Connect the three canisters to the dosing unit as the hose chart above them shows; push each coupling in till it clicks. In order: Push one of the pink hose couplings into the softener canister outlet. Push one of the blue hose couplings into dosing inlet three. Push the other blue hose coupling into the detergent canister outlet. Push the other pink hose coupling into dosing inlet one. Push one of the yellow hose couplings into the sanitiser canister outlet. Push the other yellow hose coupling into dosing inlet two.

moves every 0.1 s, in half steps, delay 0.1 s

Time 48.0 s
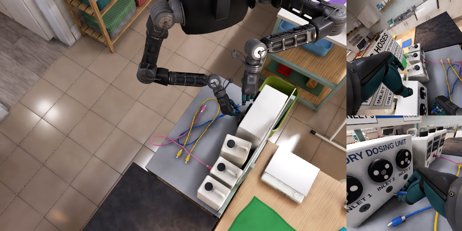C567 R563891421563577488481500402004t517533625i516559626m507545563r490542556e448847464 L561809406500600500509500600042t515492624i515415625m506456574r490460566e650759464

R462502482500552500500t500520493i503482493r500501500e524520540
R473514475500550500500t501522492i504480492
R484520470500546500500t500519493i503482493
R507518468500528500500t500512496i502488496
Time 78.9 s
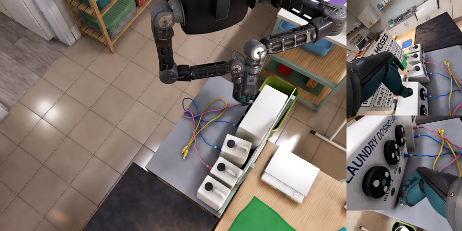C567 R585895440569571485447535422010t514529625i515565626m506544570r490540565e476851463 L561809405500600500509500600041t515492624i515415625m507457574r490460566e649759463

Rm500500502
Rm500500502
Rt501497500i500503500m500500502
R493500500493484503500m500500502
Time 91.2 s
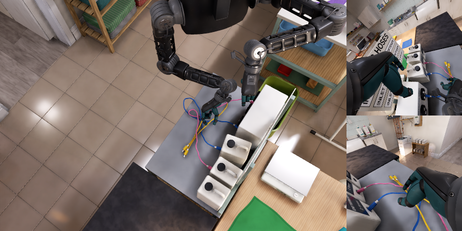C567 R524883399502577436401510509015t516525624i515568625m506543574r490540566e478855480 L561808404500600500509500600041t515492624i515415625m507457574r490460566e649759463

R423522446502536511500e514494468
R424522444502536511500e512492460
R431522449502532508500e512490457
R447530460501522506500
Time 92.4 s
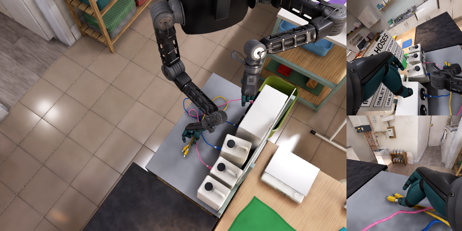C567 R499896381472577443410500544015t516525624i515568625m506543574r490540566e482852468 L561809405500600500509500600041t515492624i515415625m507457574r490460566e649759463

R488514461499496502500
R486518445500496500500
R486522445500494500500
R489526456
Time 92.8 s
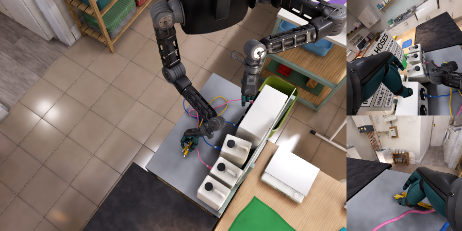C567 R497900371474577441409500541015t516525624i515568625m506543574r490540566e484850462 L561809405500600500509500600041t515492624i515415625m507457574r490460566e649759463

R488530471500498500500
R495528482500498500500
R497522493
R502512504
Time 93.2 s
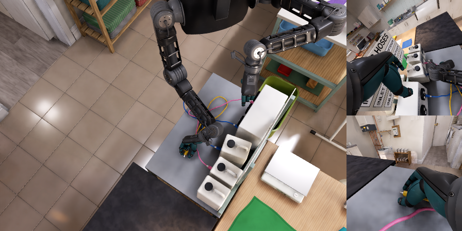C567 R495905366474576441408499540015t516525624i515568625m506543574r490540565e485848458 L561808405500600500509500600041t515492624i515415625m507457574r490460566e649759463

R505510513r500500501
R510510521
R512510525
R509510523
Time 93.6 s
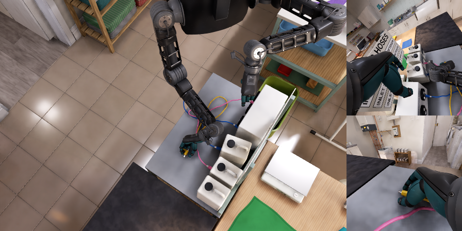C567 R496905369474577441408499539015t516525624i515568625m506543574r490540565e485849460 L561809404500600500509500600041t515492624i515415625m507457574r490460566e649759463

R505510521r501501502
R503510517
hold
R503508509
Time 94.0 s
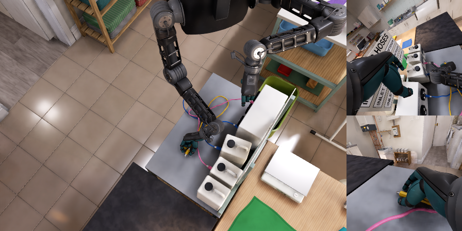C567 R497905370474577441408499539015t516525624i516568625m506543574r491540566e485850461 L561808404500600500509500600041t515492624i515415625m507457574r490460566e649759463

Ri498499500
hold
hold
Rr499500501
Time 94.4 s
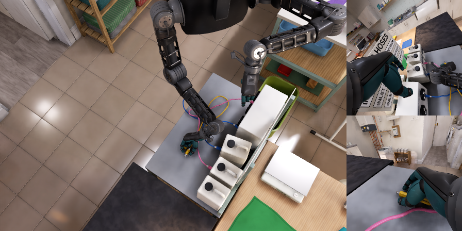C567 R497905371474576441408499539015t516525624i515568626m506543574r491541566e485850461 L561808404500600500509500600041t515492624i515415625m507457574r490460566e649759463

Rr499499501
hold
R501504503508500496500
R501498496518500491500
R506496492517502492500i498499499
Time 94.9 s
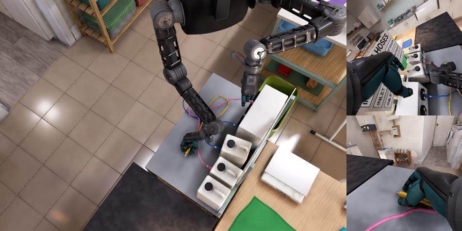C567 R497905371476579444408499539015t516525624i515568626m506543574r490540567e485849460 L561809405500600500509500600041t515492624i515415625m507457574r490460566e649759463

R513498492r500500499
R517500492i500499500
R520500492i500501500
R520500492e507492483
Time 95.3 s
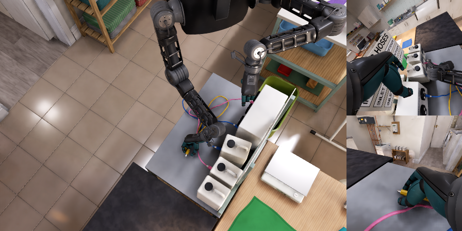C567 R500905369477583449408499540015t516525624i515567625m506543574r490540566e489847457 L561809405500600500509500600041t515492624i515415625m507457574r490460566e649759463

R518500495e501492484
R509500501497500501500e499496494
R503502509494500501500
R500504514491500503500
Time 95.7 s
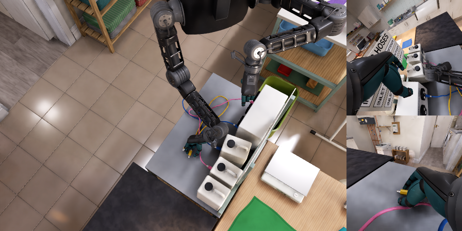C567 R503905368477582448408500540015t515525624i515568625m506543574r490540566e488847456 L561808404500600500509500600041t515492624i515415625m507457574r490460566e649759463

R499504516489500505500
R499504512492500504500
R500504507493500503500t499504499i500497499
Rt499508498i501493498m500500497r500500497
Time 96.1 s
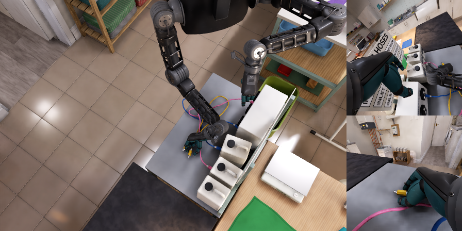C567 R502905371475578442408500540015t516525624i515568625m506543574r490540566e488848459 L561809405500600500509500600041t515492624i515415625m507457574r490460566e649759463

Rt500511498i502490498
Ri501493499m500500497r500500497
Rt499493502i499506502m500500502r500500502
Rt498491502i498508502
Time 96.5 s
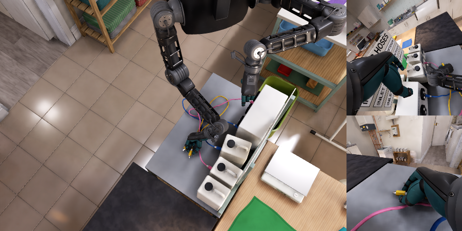C567 R502906371474577441408500540004t516533623i516561624m506543571r490540563e487848459 L561809405500600500509500600041t515492624i515415625m507457574r490460566e649759463

Rt498489502i498509502
Rt498492501i499506501m500500502
Rt498494501
hold
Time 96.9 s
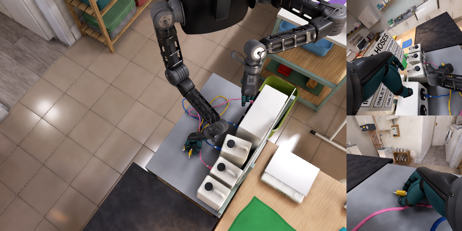C567 R502905371474577441408500540016t516525625i515568626m507543574r490540566e487848459 L561808404500600500509500600041t515492624i515415625m507457574r490460566e649759463

Rt498496500
Rt498497500
Rt498500500i499500500
Rt499505500i500494500
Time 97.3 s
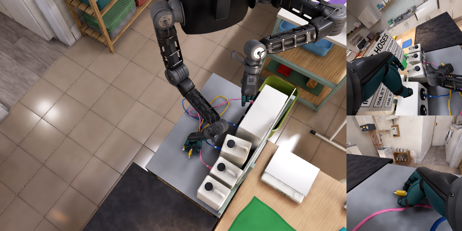C567 R502905371474577441408500540017t516524625i515569626m507543575r490540566e487848459 L561809405500600500509500600041t515492624i515415625m507457574r490460566e649759463

R499504502t499506500
Rt500507499i501493499
R499504502500500500500t499506499i500492499
Rt499505500i501493500
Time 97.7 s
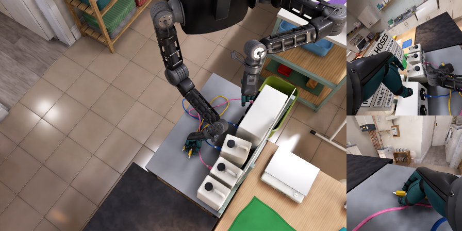C567 R502905371474577441408500540009t516529625i515564626m507543575r490540566e487848459 L561809405500600500509500600041t515492624i515415625m507457574r490460566e649759463

hold
R501486503t499504500i501494500
R503460507t499507498i501492498m500500499
R501444496500488500500t501516495i503483494m500500497r500501497
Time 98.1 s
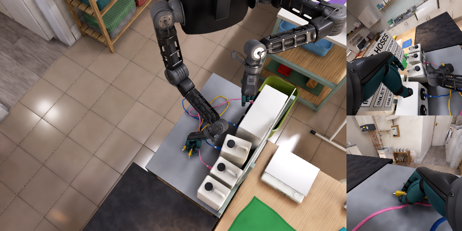C567 R502903372474577441408500540004t515532625i516559626m507543575r490540566e486849460 L561809405500600500509500600041t515492624i515415625m507457574r490460566e649759463

R493446478500470500500i502484494r500500497
R485454461499456502500t501518494i502483493m500500497
R482460452499448502500t501513497i502487496m500500497r500500497e418502500
R484468446500444500500t501514496m500500497
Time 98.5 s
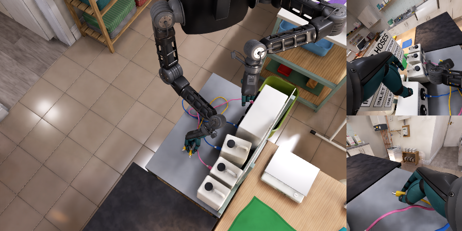C567 R501892366489577437401500516003t515532625i516558626m507543571r490540563e473850461 L561809405500600500509500600041t515492624i515415625m507457574r490460566e649759463

R480474443498444499500m500500497r500500497
R482482444498444499500t501516495i502484494m500500497r500501497
R482490444500444500500t501519494i502481493m500500497
R481498442500444500500t502521492i503479491m500500497r500501497e424472485
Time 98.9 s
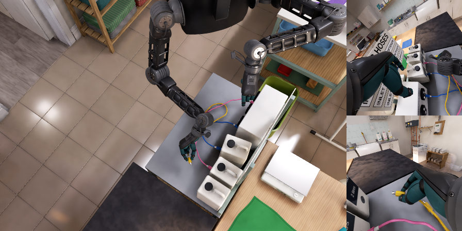C567 R499887354516577438403500475003t515533625i517558626m507543567r490541559e456848460 L561809405500600500509500600041t515492624i515415625m507457574r490460566e649759463

R481506442498444499500t502523491i503478490m500500497r500501498e427468480
R481514442499444497500t502525490i501476488r500501498e435464478
R482520444501444498500t504525491i495477489m500501498r500501499e447462471
R489522442500448500500t508524491r500501499e464462461
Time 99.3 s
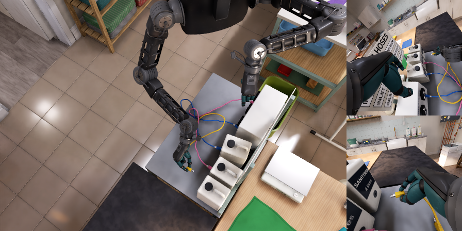C567 R496889342540577450422500438001t511534624i520557626m507543564r490542556e443840454 L561808405500600500509500600041t515492624i515415625m507457574r490460566e649759463

R499524441498454499500t509525491m500501499e485464451
R514522447499468497500e512476453
R532520456501486498500e540492462
R538516468e546500471
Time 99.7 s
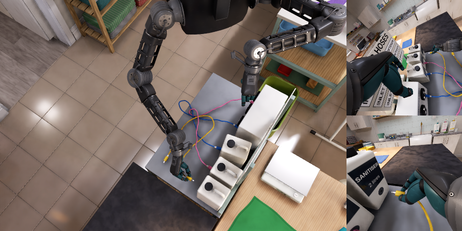C567 R498894331553576463443500418003t518533625i518557626m507545563r490543556e445835445 L561808405500600500509500600041t515492624i515415625m507457574r490460566e649759463

R533508479
R516500487t501519494i501483493
Rt500513496i500488496
hold
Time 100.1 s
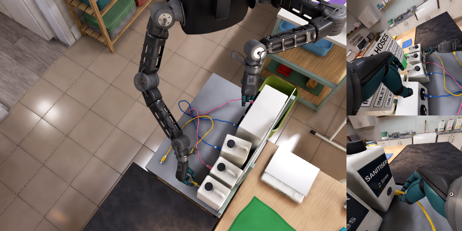C567 R504895327553577464443500418003t518533625i516557626m507545563r490543556e450835442 L561809405500600500509500600041t515492624i515415625m507457574r490460566e649759463

hold
R506500494502498504500
R513500492506498509500
R513498492504498508500
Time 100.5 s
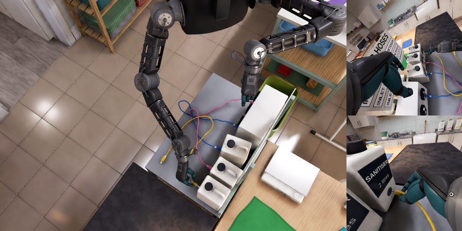C567 R504895326552578465444500417003t518533625i516558626m507545563r490543556e452835440 L561809405500600500509500600041t515492624i515415625m507457574r490460566e649759463

R508500496t498512496
R505500496
R506498494
R509498494
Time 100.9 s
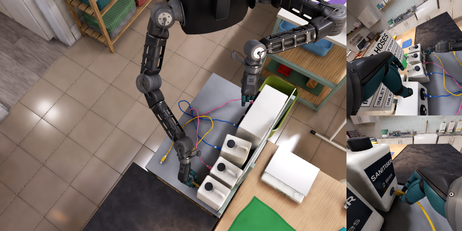C567 R506896325550580466444500417004t517533625i516558626m507545563r490543556e453834439 L561809405500600500509500600041t515492624i515415625m507457574r490460566e649759463

R511498495t501515495i503484494
R508498496t502517495i503482493
Rt504519494i504480492
Rt504522493i504478491
